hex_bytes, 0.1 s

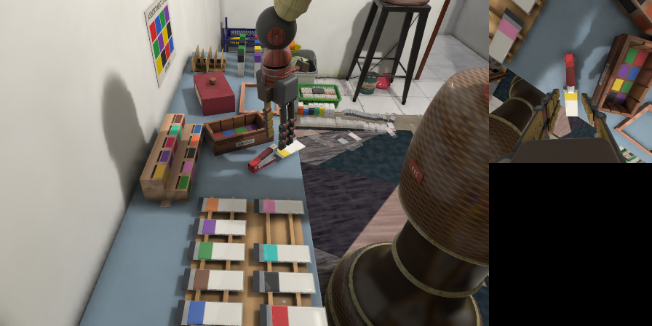R 89 478 666, 9 99 7, -64 1 77, 47. Camera 553, 0 65 76, 100 0 0

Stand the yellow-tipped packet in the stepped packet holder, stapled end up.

80680184C7FA7AE801A40
